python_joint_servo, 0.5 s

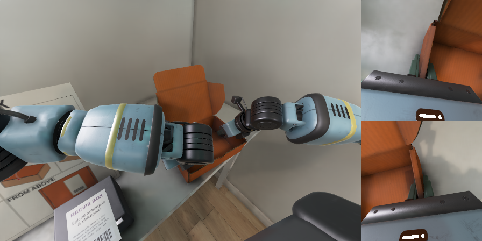R joints 112 74 -79 129 60 -68 49, 517 -309 22, 55 9 -83, 18 -98 2, 10. L joints 137 -6 -103 100 72 -88 119, 471 -85 19, 50 9 -86, 20 -98 1, 14. Torso joints 261. Base. Head -19 40. Camera 233 -26 391, 72 -25 -65, -33 -94 0
right.servo_j([1.946, 1.290, -1.373, 2.258, 1.050, -1.187, 0.863])
right.gripper.move(0.010)
left.servo_j([2.399, -0.097, -1.799, 1.754, 1.252, -1.530, 2.085])
left.gripper.move(0.014)
torso.move(0.261)
base.move(0.000, 0.000, 0.000)
head.move(-0.334, 0.706)

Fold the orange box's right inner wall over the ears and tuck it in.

right.servo_j([1.911, 1.289, -1.397, 2.246, 1.000, -1.147, 0.874])
right.gripper.move(0.013)
left.servo_j([2.388, -0.117, -1.840, 1.746, 1.211, -1.527, 2.109])
left.gripper.move(0.013)
torso.move(0.260)
